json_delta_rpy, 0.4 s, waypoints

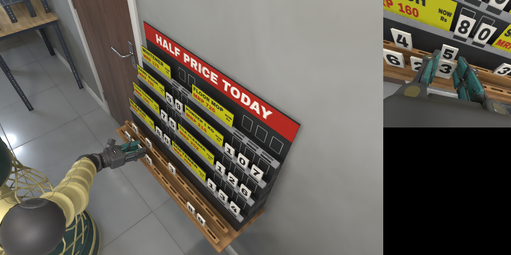R 589 286 74, 62 71 -34, 76 -65 0, 39. Base. Camera 939 -358 989, -11 66 -74, 99 17 -1

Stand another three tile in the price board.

{"arm": {"position": {"x": 8.6, "y": -3.3, "z": 72.6}, "rotation": {"roll": 0.0, "pitch": -0.1, "yaw": 0.0}, "grip": 0.27}}
